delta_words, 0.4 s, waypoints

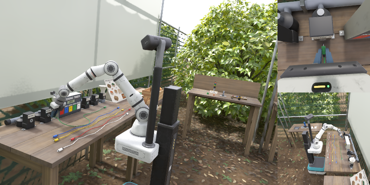R -579 552 1469, -39 91 17, 39 -1 92, 12. Base. Camera 620, 2 21 98, 99 -11 0

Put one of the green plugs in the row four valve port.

R left 14 away 7 close 12 B500500500
